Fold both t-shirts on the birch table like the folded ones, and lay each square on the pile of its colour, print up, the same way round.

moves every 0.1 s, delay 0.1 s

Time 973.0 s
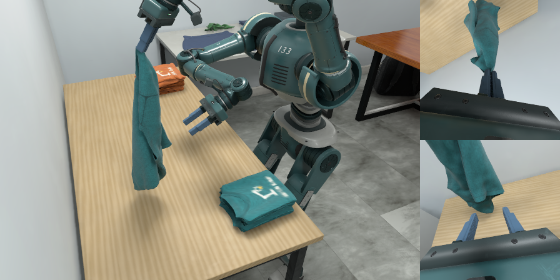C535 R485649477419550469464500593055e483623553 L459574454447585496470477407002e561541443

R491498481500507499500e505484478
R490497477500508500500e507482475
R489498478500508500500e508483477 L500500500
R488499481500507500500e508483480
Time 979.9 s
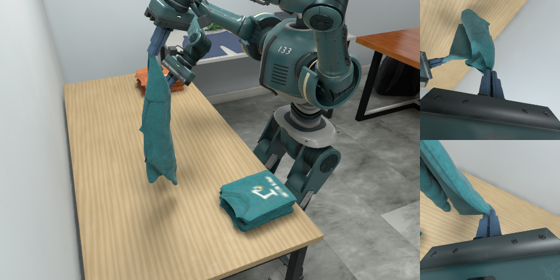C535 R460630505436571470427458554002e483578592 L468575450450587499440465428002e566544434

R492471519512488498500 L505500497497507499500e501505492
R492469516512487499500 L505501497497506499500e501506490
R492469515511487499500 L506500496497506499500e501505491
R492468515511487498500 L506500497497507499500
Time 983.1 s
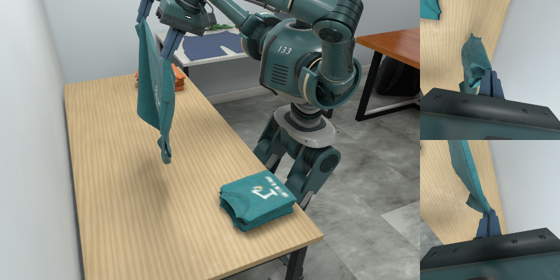C535 R448576519461591485415458468002e494558591 L476575445455589500418458461002e570548426

hold
hold
hold
hold
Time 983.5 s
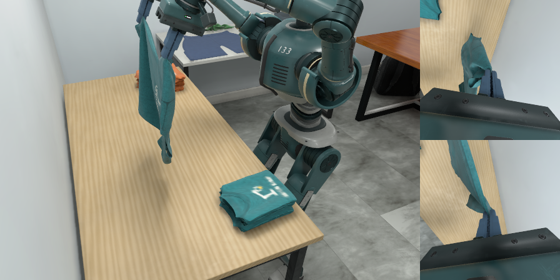C535 R448576519461591485415458468002e494558591 L476575445455589500418458461002e570548426

hold
hold
hold
hold
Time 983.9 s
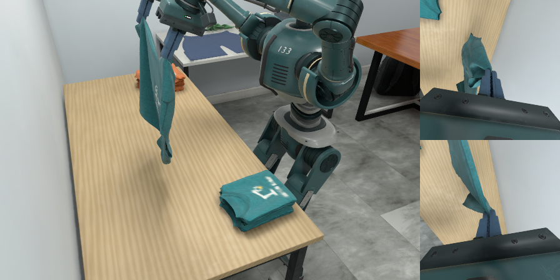C535 R448576519461591485415458468002e494558591 L476575445455589500418458461002e570548426

hold
hold
hold
hold
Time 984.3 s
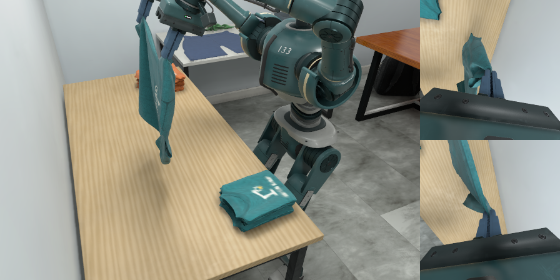C535 R448576519461591485415458468002e494558591 L476575445455589500418458461002e570548426

hold
hold
hold
hold
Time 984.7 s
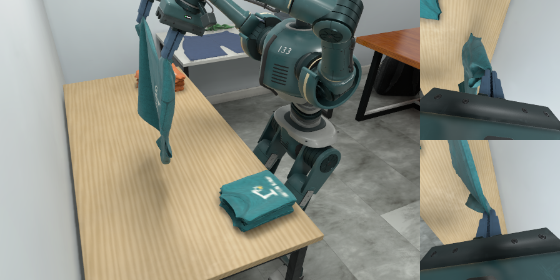C535 R448576519461591485415458468002e494558591 L476575445455589500418458461002e570548426

hold
hold
hold
hold
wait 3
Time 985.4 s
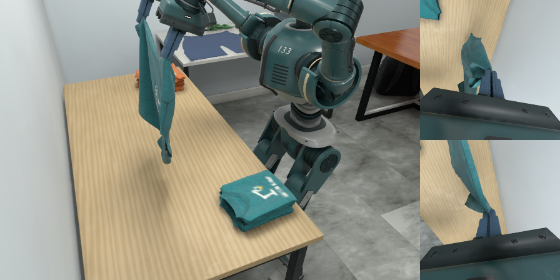C535 R448576519461591485415458468002e494558591 L476575445455589500418458461002e570548426

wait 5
B499498500
B497493500
B495488500
B492483500
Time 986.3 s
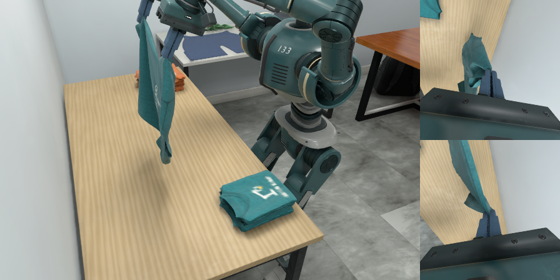C535 R448576522461591485415458468002e494558594 L476576447455589500418458461002e571548428

B490478500
B488473500
B487470500
B486468499
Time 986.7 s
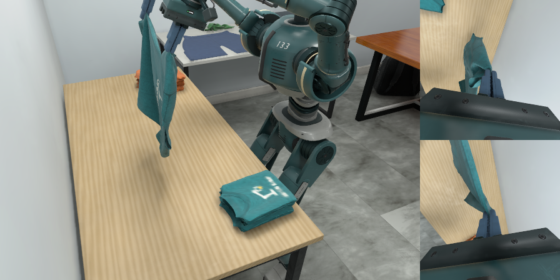C535 R449576533461591485415458468002e494558602 L477576458455589500418458461002e571548437

B485466499
R500500500 B484465500
B484464500
B485466500
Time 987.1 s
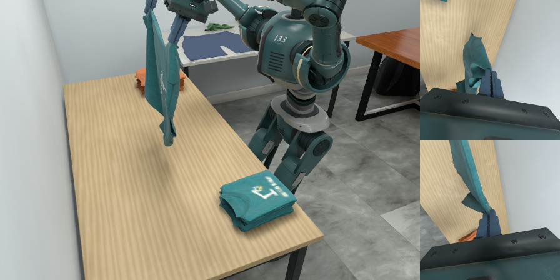C535 R450576550461591485415458468002e495558619 L478575475455589500418458461002e572548454

B486467500
B486469500
B488473499
B490477499
